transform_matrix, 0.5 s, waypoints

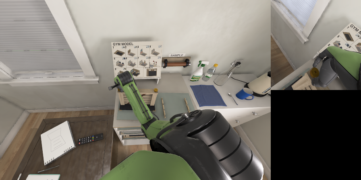R 551 -191 232, 1 0 -100, 99 -14 1, 18, tips 8 24 125, 22 69 126, 7 45 75, -10 41 68. Base. Head -33 52. Camera 113 -41 791, 52 -34 -79, -55 -84 0
matrix: 0.135 0.991 0.014 0.551 0.991 -0.135 0.004 -0.191 0.005 0.013 -1.000 0.232; gripper: 0.018; thumb: 0.008 0.024 0.125; index: 0.022 0.069 0.126; middle: 0.007 0.045 0.075; ring: -0.010 0.041 0.068
base: 0.000 0.000 0.000
head: -0.577 0.906

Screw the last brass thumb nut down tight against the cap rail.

matrix: 0.141 0.990 -0.001 0.551 0.990 -0.141 0.001 -0.191 0.001 -0.001 -1.000 0.232; gripper: 0.000; thumb: 0.003 0.037 0.124; index: 0.028 0.056 0.124; middle: 0.007 0.045 0.074
base: 0.000 0.000 0.001
head: -0.563 0.906
